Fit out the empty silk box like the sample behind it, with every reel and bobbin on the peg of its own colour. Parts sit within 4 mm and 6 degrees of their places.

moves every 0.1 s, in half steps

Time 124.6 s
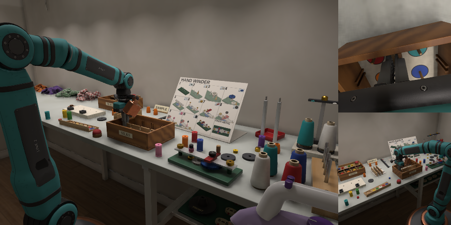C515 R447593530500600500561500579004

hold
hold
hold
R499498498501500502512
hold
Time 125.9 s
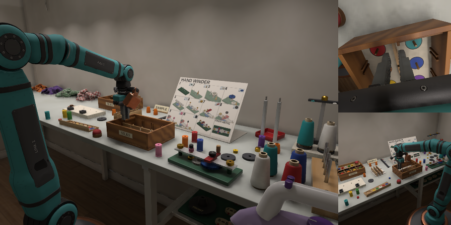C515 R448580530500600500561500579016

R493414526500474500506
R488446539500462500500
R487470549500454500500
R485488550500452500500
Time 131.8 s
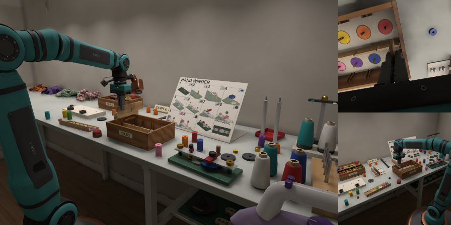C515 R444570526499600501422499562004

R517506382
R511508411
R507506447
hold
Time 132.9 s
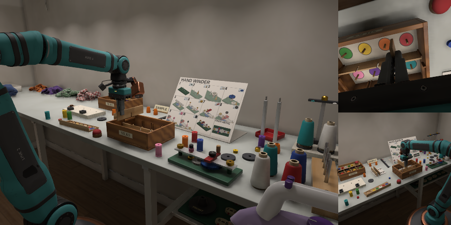C515 R446572512500600501421500562004

R496528496513500489500
R496524496
R496516496504500496500
R495510494
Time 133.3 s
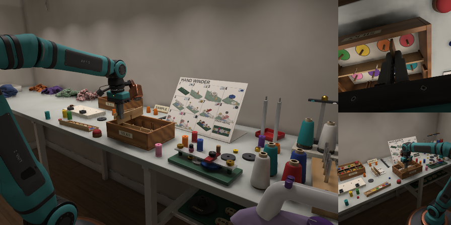C515 R446576511505600506421500562004

R496508496495500503500
R499508498490500507500
R500514500487500511500
R500518500
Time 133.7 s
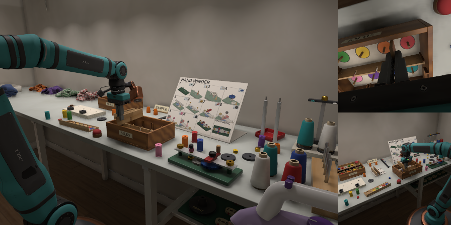C515 R445578511502600502421500562004

R499522498496500504500
R499524498
R499526498
R497526499
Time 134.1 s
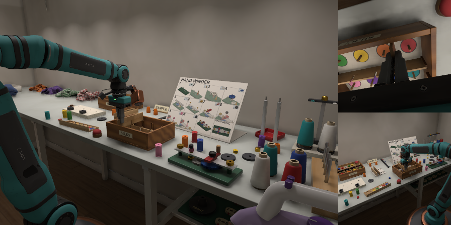C515 R446582511500600500421500562004

R497528499
R499530498
R499534498
R499536498
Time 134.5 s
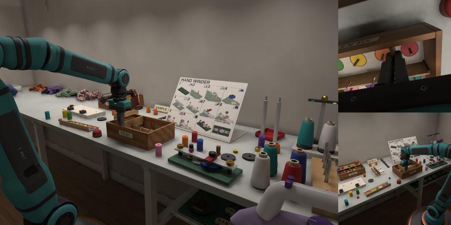C515 R445587511500600500421500562004

R499532498
R499530498
R499522498
R499514498
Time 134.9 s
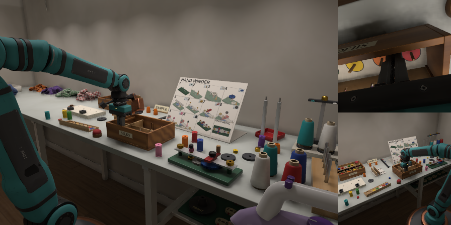C515 R446593511500600500421500562004

hold
hold
R497500499500500500500
hold
hold
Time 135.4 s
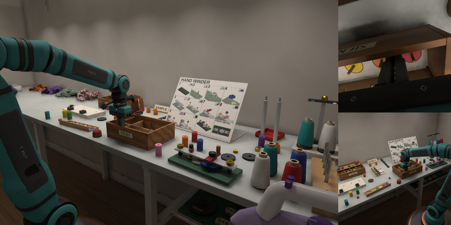C515 R445593511500600500421500562004

R499500498500500500512
hold
hold
hold
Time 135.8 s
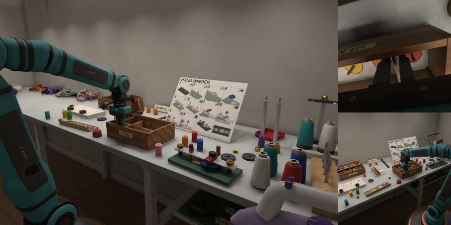C515 R446594511500600500421500562016

R497496499
R497478499
R498456501
R500422500
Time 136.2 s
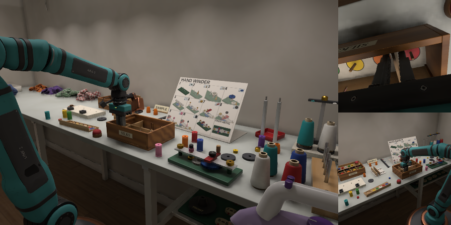C515 R445590511500600500421500562016

R499400503
R495400521
R487418545500500500506
R480450580
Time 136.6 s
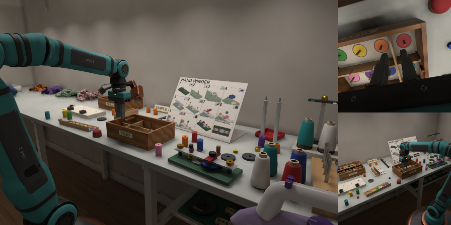C515 R445575515500600500421500562022

R475474606
R471490624
R470496632
R468498632
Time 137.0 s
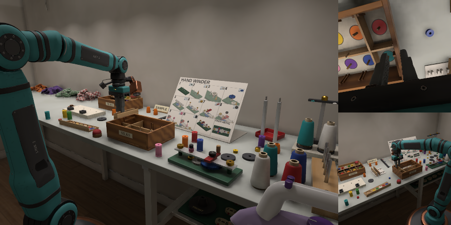C515 R440573535500600499421501562022

R468500632
R468500632
R468500632503502501500
R468502632
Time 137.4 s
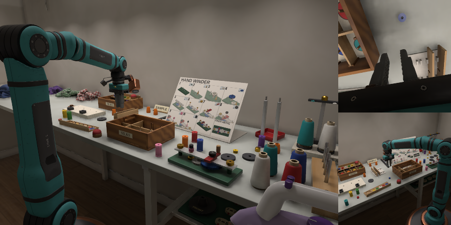C515 R436573554500600499421501562022

R467508631
R470522627
R473536616
R478544589
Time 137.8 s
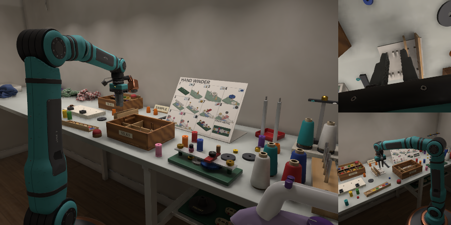C515 R431578577500600500422500562022

R487546558
R492532529
hold
hold
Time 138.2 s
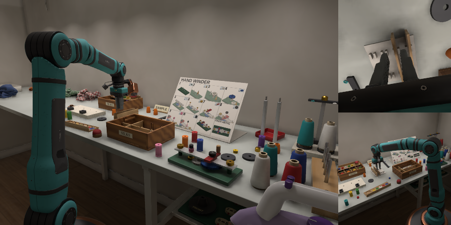C515 R430583583500600500422500562022

hold
hold
R499514498
R501530497
R501546497
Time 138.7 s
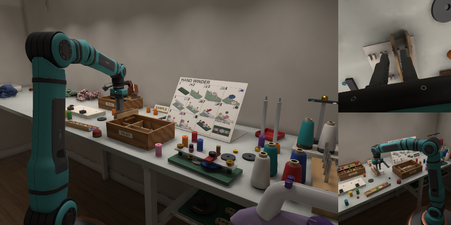C515 R430586583500600500422500562022

R501550497
R498546496
R498536496
R498524496
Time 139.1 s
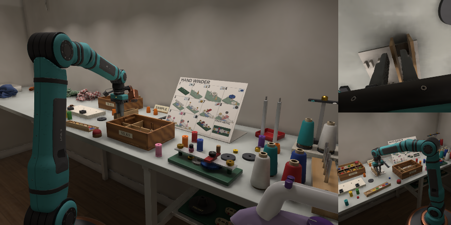C515 R430594583500600500422500562022

R499514498
hold
R499500498
hold
R500496496500500500478
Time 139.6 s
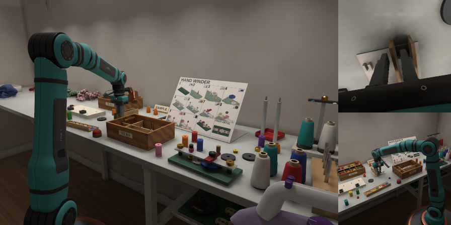C515 R430595583500600500422500562022

hold
hold
R499498498
R499486498
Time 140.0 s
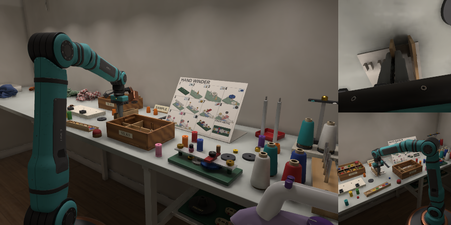C515 R430595583500600500422500562004

R499466498
R504436487
R512410465
R522402437
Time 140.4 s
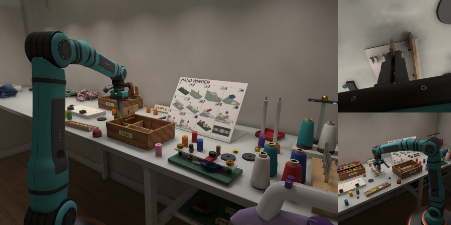C515 R431586580500600500422500562004

R530408413
R536424394
R541440381
R543454376
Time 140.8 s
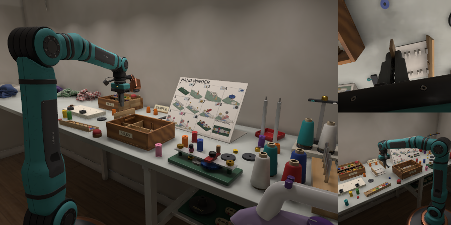C515 R437574564500600501422499562004

R545466372
R546476369
R545486368
R547492367
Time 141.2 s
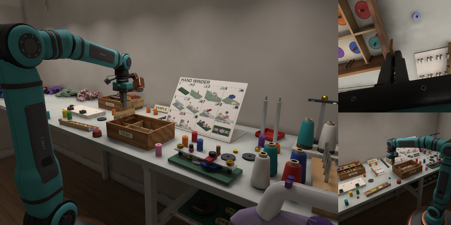C515 R444570543499600501422499562004

R547498367
R547498367499498498500
R545500368
R546502369
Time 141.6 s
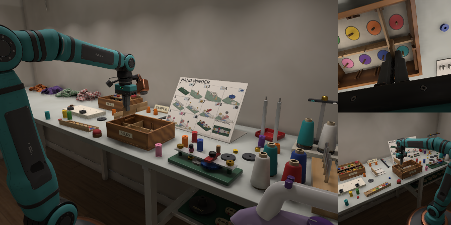C515 R452570522500600501421499562004

R544504370
R540506384
R532506408
R522506437
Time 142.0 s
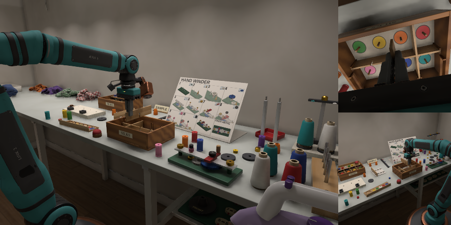C515 R458571504500600501421499562004

R512504467
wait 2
R499498498
hold
R499500498
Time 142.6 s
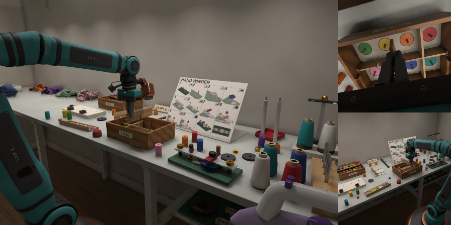C515 R459572501500600500421500562004

R496510497506500495500
R496522497511500490500
R496526496513500489500
R496524496
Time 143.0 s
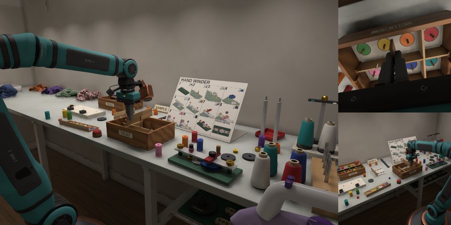C515 R459575501504600505421500562004

R496516496
R495512494
R496508496496500504500
R499508498490500507500
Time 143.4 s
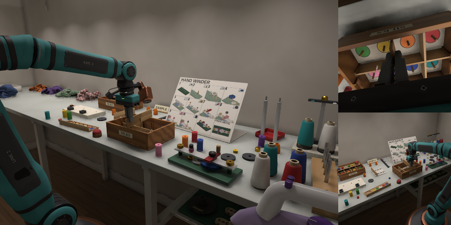C515 R458577501504600505421500562004

R500512500487500511500
R500518500
R499522498496500504500
R499524498
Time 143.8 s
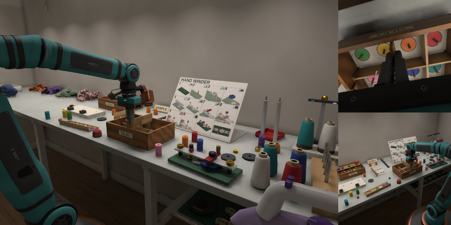C515 R458580501500600500421500562004

R497526499
R497526499
R497528499
R499532498
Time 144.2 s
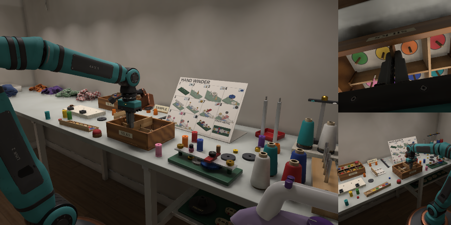C515 R458585501500600500421500562004

R499534498
R499534498
R499532498
R499530498
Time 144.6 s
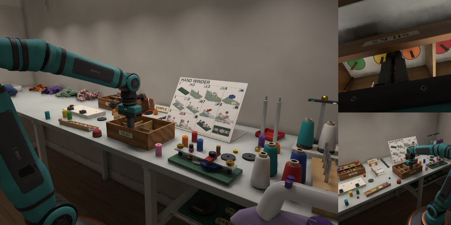C515 R458591501500600500421500562004

R499522498
R499514498
hold
hold
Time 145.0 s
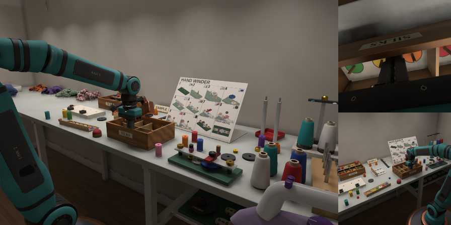C515 R458594501500600500421500562004

hold
hold
R499498498500500500512
hold
hold
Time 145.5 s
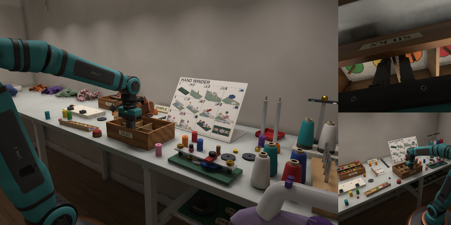C515 R459594501500600500421500562016

hold
R497486499
R497466499
R497436499
R500404500
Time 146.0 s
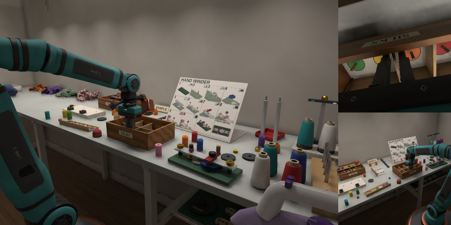C515 R458590501500600500421500562016

R496392509
R488396526
R475424553500500500506
R465456582
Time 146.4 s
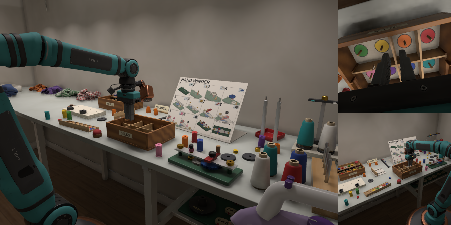C515 R457574504500600500421500562022

R455480607
R450494619
R447498625
R445500626
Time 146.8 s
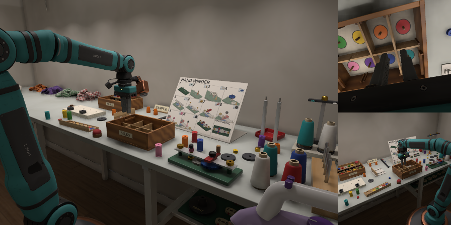C515 R450571522500600500421500562022

R446498628
R446498628
R446500628
R446500628501502502500
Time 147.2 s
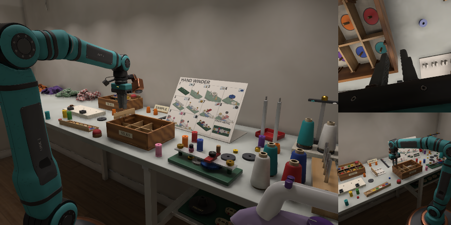C515 R442571543500600499421501562022

R446500628
R446500628
R447504627
R447512625
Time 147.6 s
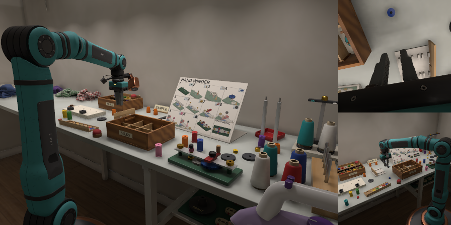C515 R434571561500600499422500562022

R449524622
R450540615
R460548594502500499500
R472552565
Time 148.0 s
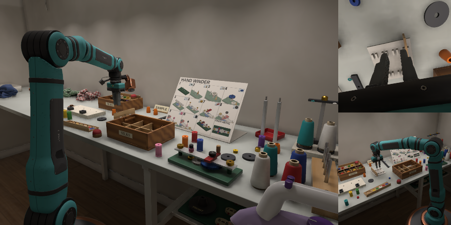C515 R426577583500600499422500562022

R484540535
R493526513
R497510504
hold
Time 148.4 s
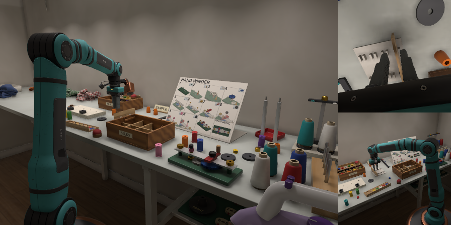C515 R424583588500600500422500562022

hold
hold
R500512496
R500528496
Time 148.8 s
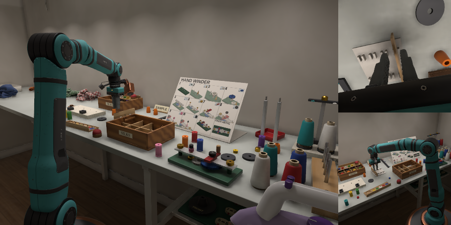C515 R424584588500600500422500562022

R500544496
R499550498
R499546498
R499536498
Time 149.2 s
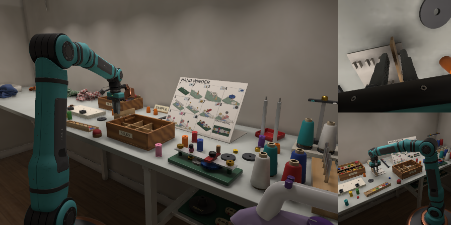C515 R424592588500600500422500562022

R499524498
R501514497
hold
hold
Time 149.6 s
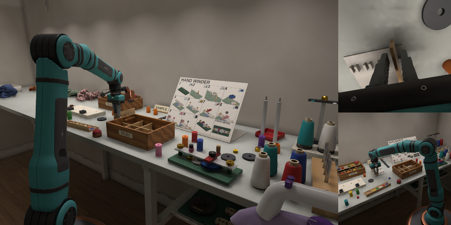C515 R424595588500600500422500562022

hold
R498496496500502500478
hold
hold
R499498498
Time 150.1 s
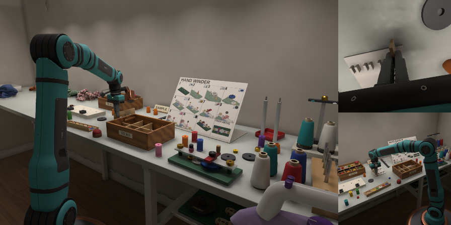C515 R424595588500600500422500563004

R499484498
R501462497
R509432482
R520410456
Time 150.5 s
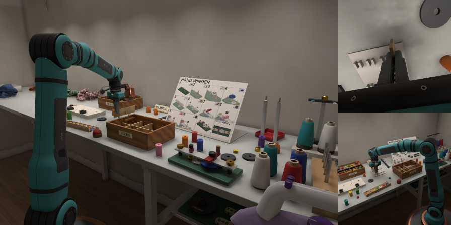C515 R424589587500600500422500563004

R537404426
R548412400500498500500
R556428385
R561444376
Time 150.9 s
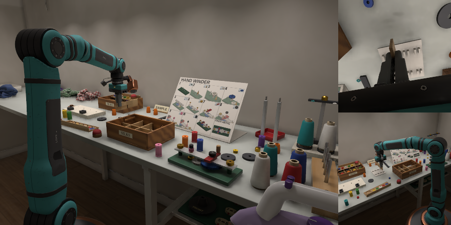C515 R432575572500600500422500562004

R562458370
R565466367
R567476366
R566482364
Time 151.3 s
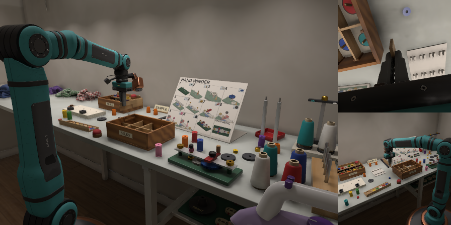C515 R442570551500600500422500562004

R566490364
R566494364
R568498363
R569500365
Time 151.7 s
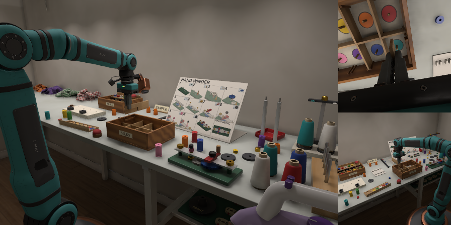C515 R453570529500600500422499562004

R569500365499498498500
R567500366
R566502364
R567504366
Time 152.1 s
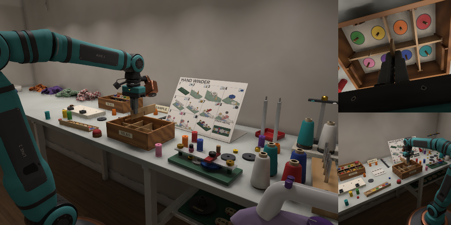C515 R464570508500600501421499562004

R560506378
R549508402
R533506432
hold
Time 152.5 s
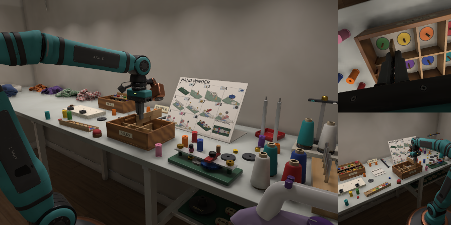C515 R471571492500600500421500562004

R507500483
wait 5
R498498501
R498500501
hold
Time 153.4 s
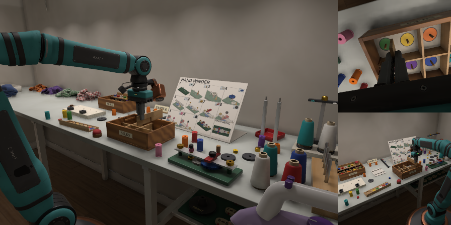C515 R472572491500600500421500562004

hold
hold
R497510499507500496500
R496522497512500492500
